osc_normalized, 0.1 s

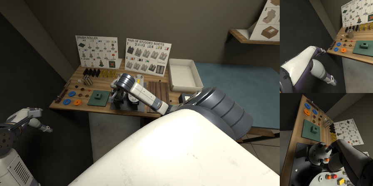R 491 -183 151, 9 -21 -97, 97 26 3, 26, tips 15 19 124, 15 76 125, 6 44 74, -10 41 66, -22 39 60. L 497 198 253, 18 -9 -98, -98 -8 -18, 96, tips 15 12 123, 21 -106 124, 4 -106 125, -13 -107 122, -28 -104 102. Base. Head -40 54. Camera 106 -46 671, 45 -37 -81, -64 -77 0

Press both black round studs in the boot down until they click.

[0.013, 0.011, 0.010, 0.041, 0.026, 0.098, 0.47, 0.000, 0.000, 0.000, 0.000, 0.000, 0.000, 0.000, 0.000, 0.000, 0.000, 0.000, 0.000, 0.000, 0.000, 0.000, 0.000, 0.000, 0.000, 0.000, 0.000, 0.000, -1.00, 0.000, 0.000, 0.000, 0.000, 0.000, 0.000, 0.000, 0.000, 0.000, 0.000, 0.000, 0.000, 0.000, 0.000, 0.000, 0.000, 0.000, 0.000, 0.000, 0.000]
